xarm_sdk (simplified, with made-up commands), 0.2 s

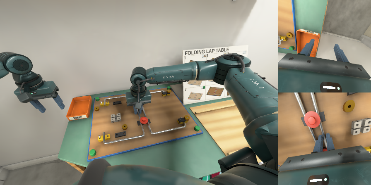R 441 -134 31, -1 4 -100, 10 99 4, 13. L 522 232 110, 0 -1 -100, 9 100 -1, 66. Base. Head -19 41. Camera 109 -27 467, 71 -24 -66, -32 -95 0
right.set_servo_cartesian([441.5, -133.8, 31.4, 178.0, -0.6, 174.1])
right.set_gripper_position(101)
left.set_servo_cartesian([521.7, 232.0, 109.6, -179.3, -0.2, 174.6])
left.set_gripper_position(512)
base.move(0.0, 0.0, 0.0)
head.move(-18.9, 41.3)

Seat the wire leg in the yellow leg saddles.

right.set_servo_cartesian([441.8, -129.7, 31.4, 177.9, -0.6, 174.1])
right.set_gripper_position(170)
left.set_servo_cartesian([521.5, 232.0, 109.4, -179.3, -0.2, 174.6])
base.move(0.0, 0.1, 0.0)
